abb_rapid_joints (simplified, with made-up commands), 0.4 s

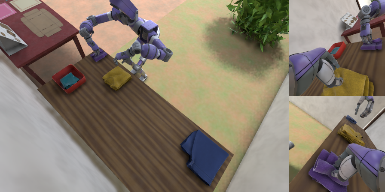R joints 106 42 -57 98 101 -78 -38, 522 -79 38, 0 4 -100, 1 100 4, 5, tips 16 31 124, 22 51 126, 6 51 128, -13 46 122. L joints 131 79 -66 114 104 -66 -1, 505 258 192, 16 -13 -98, -76 61 -21, 32, tips 15 -24 124, 21 -70 125, 4 -71 125, -12 -71 122. Torso joints 248. Base. Camera 977 944 1196, -35 -28 -89, -70 71 6
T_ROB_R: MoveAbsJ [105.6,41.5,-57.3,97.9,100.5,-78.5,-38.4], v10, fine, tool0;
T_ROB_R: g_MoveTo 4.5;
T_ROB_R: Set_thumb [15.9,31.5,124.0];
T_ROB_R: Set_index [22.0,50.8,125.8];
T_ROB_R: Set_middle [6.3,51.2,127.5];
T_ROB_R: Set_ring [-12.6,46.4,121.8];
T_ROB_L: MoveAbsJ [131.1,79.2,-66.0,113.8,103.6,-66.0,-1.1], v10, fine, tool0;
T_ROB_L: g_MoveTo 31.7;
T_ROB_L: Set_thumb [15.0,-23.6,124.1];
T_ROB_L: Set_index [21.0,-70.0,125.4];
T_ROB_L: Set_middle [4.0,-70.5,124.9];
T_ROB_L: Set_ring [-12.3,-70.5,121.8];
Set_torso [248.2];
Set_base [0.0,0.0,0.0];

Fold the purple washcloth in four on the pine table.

T_ROB_R: MoveAbsJ [106.3,42.1,-58.8,97.9,101.2,-77.5,-38.8], v20, fine, tool0;
T_ROB_R: g_MoveTo 0.0;
T_ROB_R: Set_thumb [18.7,64.9,109.7];
T_ROB_R: Set_index [18.7,28.7,114.4];
T_ROB_R: Set_middle [4.9,36.7,119.1];
T_ROB_L: MoveAbsJ [131.0,79.1,-66.1,113.8,103.6,-65.9,-1.1], v10, fine, tool0;
T_ROB_L: g_MoveTo 31.6;
T_ROB_L: Set_thumb [14.9,-22.8,124.0];
T_ROB_L: Set_index [21.1,-70.4,125.1];
T_ROB_L: Set_ring [-12.2,-70.2,122.0];
Set_base [0.1,0.1,0.0];
